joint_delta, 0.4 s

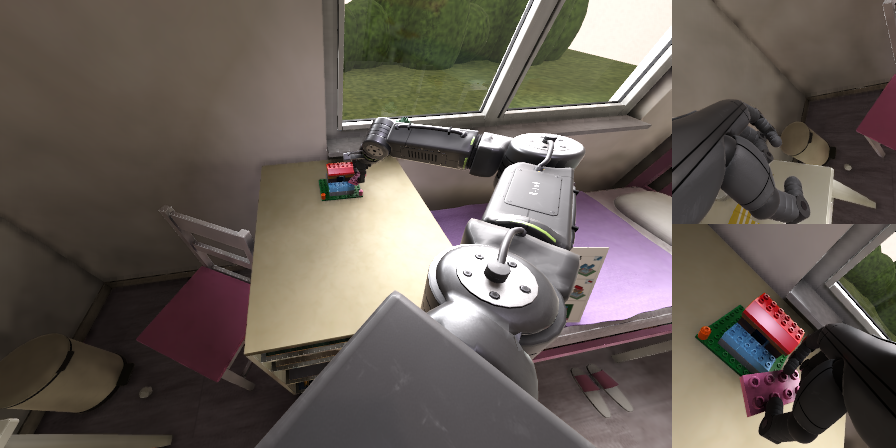R joints 79 90 -87 102 59 -58 56, 477 -527 955, 0 1 -100, 84 -55 0, 17, tips 14 19 91, 15 58 92, 6 38 53, -8 36 47, -18 35 43. L joints -46 101 56 112 78 -66 40, 502 377 1077, 0 -1 -100, -100 -10 0, 22, tips 14 -16 90, 13 -63 92, 5 -37 63, -8 -34 55, -18 -33 50. Torso joints 714. Base. Head -45 48. Camera 108 -57 1383, 48 -48 -74, -71 -71 0

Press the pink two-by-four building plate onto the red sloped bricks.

R547293464265433325759485t500508497i501491496m500500501r500500500l500500500 L499499499501499501500501t501500500i500500500m500500499r500500500l499500499 T501 E500500
